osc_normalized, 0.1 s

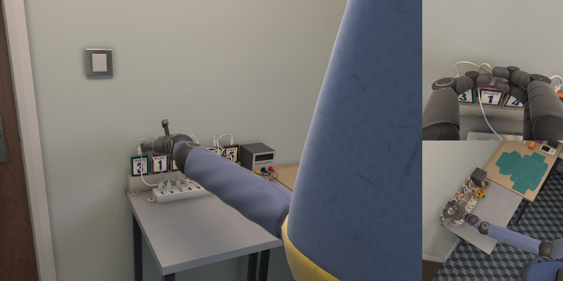R 1055 -384 174, 90 -34 -28, -33 -94 7, 1, tips 0 -13 158, 15 8 158, -15 14 161. Base. Camera 47 349 602, 67 -67 -31, -70 -72 4

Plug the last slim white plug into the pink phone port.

[0.000, 0.000, -0.006, 0.000, 0.000, 0.000, 1.00, 0.000, 0.000, 0.000, 0.000, 0.000, 0.000, 0.000, 0.000, 0.000, 0.000, 0.000, 0.000]
